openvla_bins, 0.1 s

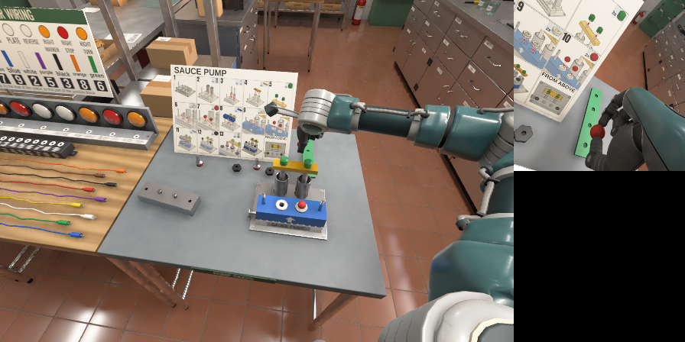R 135 -76 705, -2 65 76, 26 -73 63, 8, tips 18 30 107, 18 62 108, 7 44 65, -10 41 58, -22 41 52. Base. Head -23 49. Camera 1468, 0 -66 -75

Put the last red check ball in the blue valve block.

123 132 112 128 131 129 0 128 128 128 128 128 128 128 128 128 128 128 128 128 128 128 128 128 128 128 128
